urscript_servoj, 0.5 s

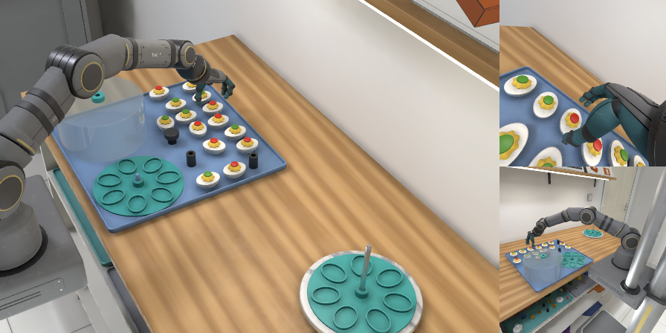R joints -31 62 -5 54 -8 27 39, 640 310 56, -1 21 -98, 100 1 0, 62, tips 12 2 105, 20 76 106, 6 76 105. Torso joints 588. Base. Camera 29 -991 1021, 37 67 -64, 88 -48 0
servoj([-0.5392, 1.0824, -0.0926, 0.9407, -0.1455, 0.4688, 0.6874])
rq_move(60)
set_thumb([0.012, 0.002, 0.105])
set_index([0.020, 0.076, 0.106])
set_middle([0.006, 0.076, 0.105])
set_torso([0.588])
set_base([0.000, 0.000, 0.0000])

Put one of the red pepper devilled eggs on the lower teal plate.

servoj([-0.5346, 1.1180, -0.0901, 0.9392, -0.1462, 0.4337, 0.6820])
set_thumb([0.012, 0.002, 0.104])
set_middle([0.006, 0.077, 0.105])
set_base([0.000, 0.000, 0.0003])
